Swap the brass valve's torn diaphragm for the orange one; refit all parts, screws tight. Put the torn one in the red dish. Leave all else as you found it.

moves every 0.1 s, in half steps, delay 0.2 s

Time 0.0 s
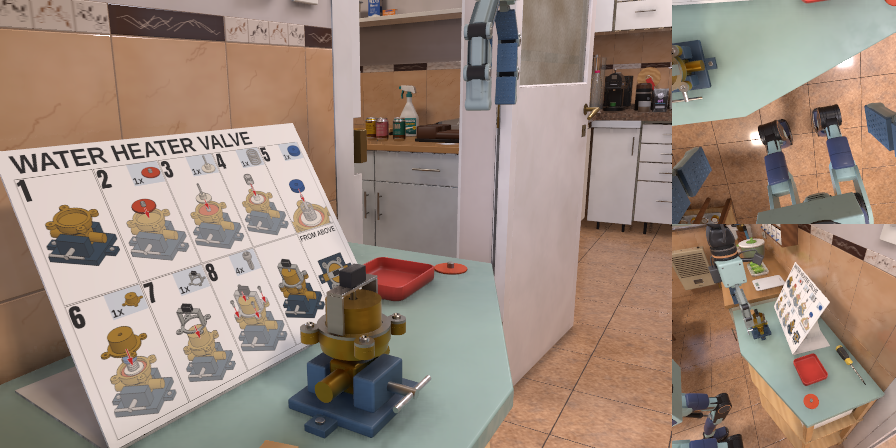C513 R547503422500600500544500590138e626431385

hold
B505497500
B515491500
B526485500
B531482500
B526485500
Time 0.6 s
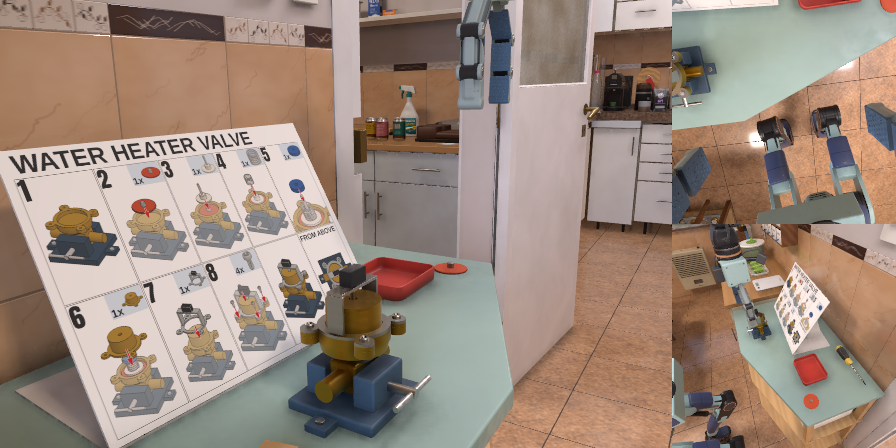C513 R544503426500600501544500590138e624431388

B513492500
hold
hold
hold
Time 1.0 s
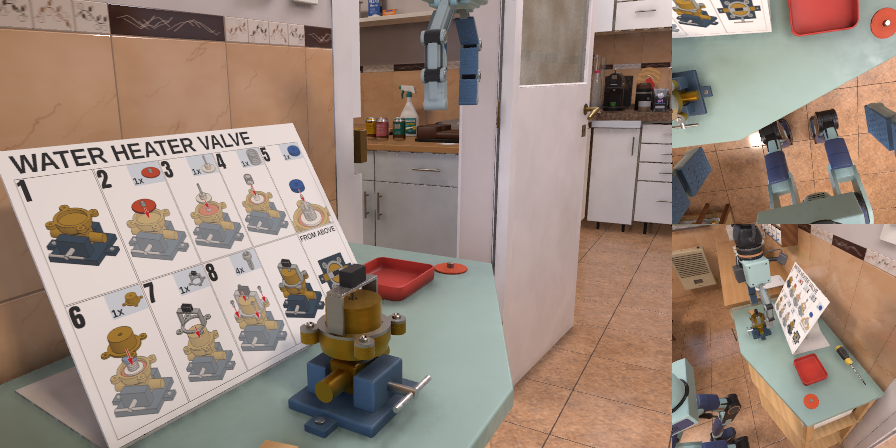C513 R538503436500600500544500590138e617431398

hold
hold
R499500522501484503460
R496504544503466503460
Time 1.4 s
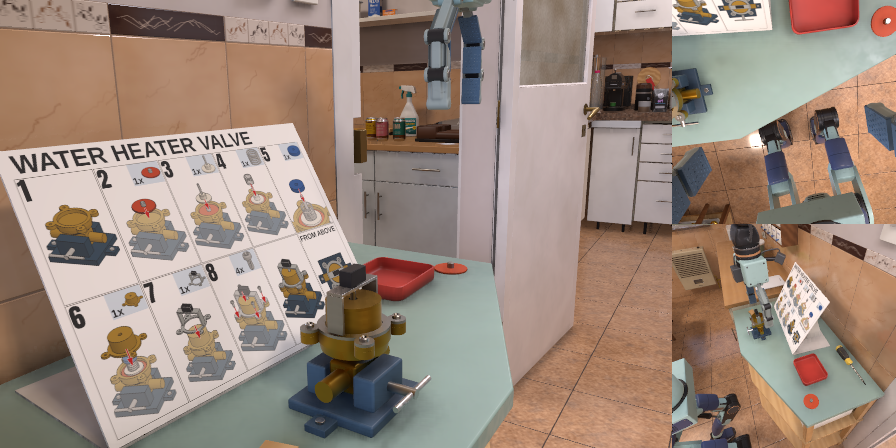C513 R538503435500600500544500590138e618431397

R486518566503458503460
R475532581504458506460
R466544588504460506460
R459548589507460505460
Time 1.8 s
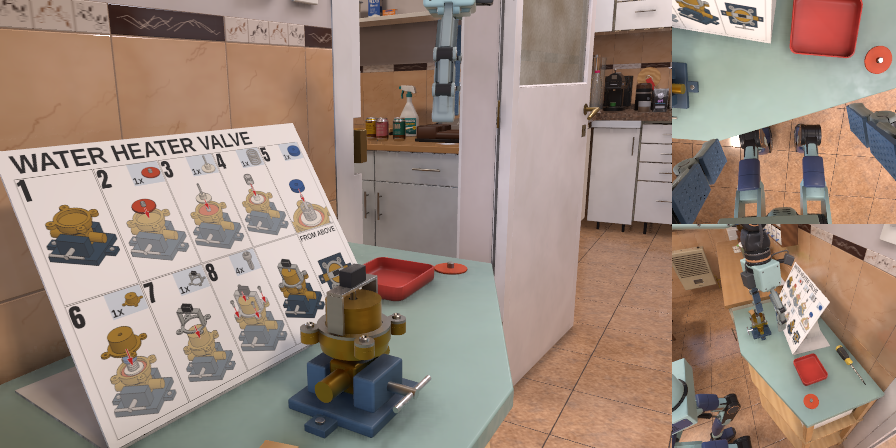C513 R536506446497600501519499598108e616431401

R449552587507458505460
R443554580507460505470
R438556576507462505500
R432556570508462506500
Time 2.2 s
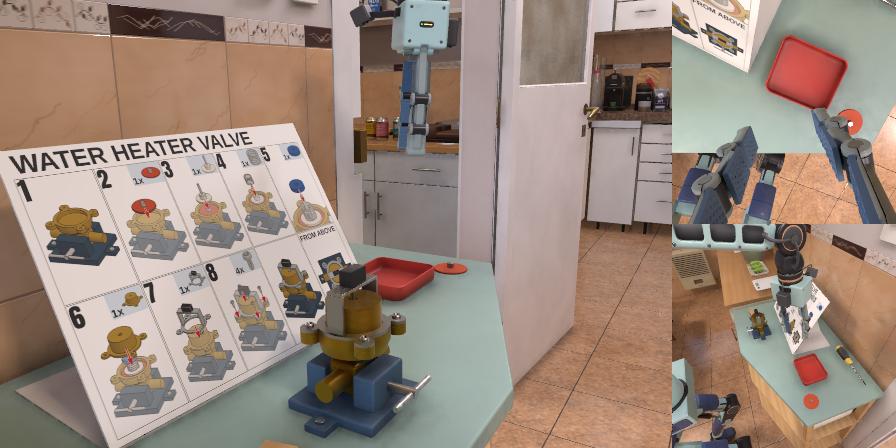C513 R526516465493600503488497599050e606436414

R427556566508462506500
R423558560509460504500
R421558555509460504500
R419556545508462506500
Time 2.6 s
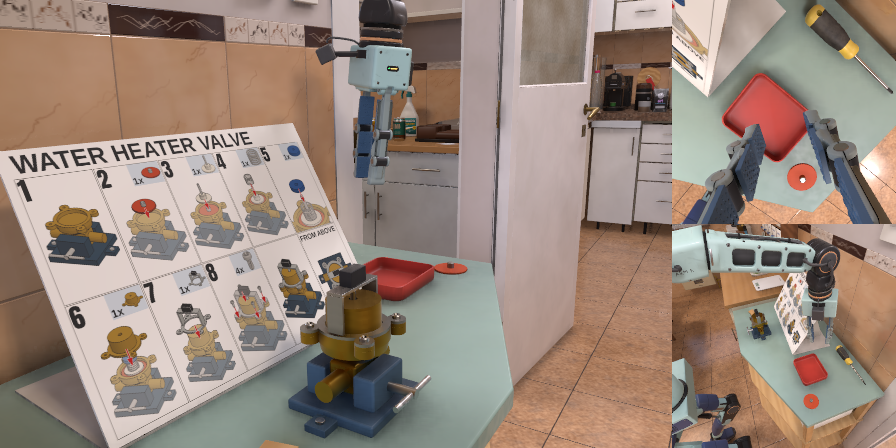C513 R511529480489599504460492591042e594446430

R420554537510462507500
R426550529511462505500
R435544517509466504500
R447542512509470504500
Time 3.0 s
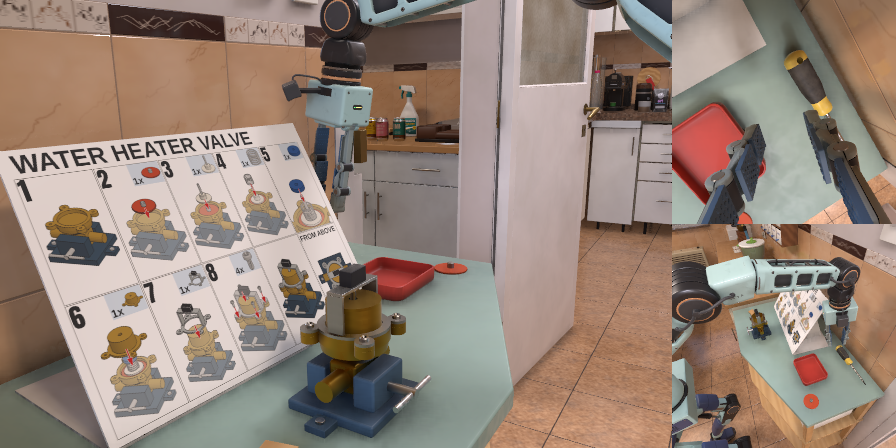C513 R494541490485599506435485575042e581461440

R465534504509474504500
R480526500505480502500
R491514500504488502500
R496506500
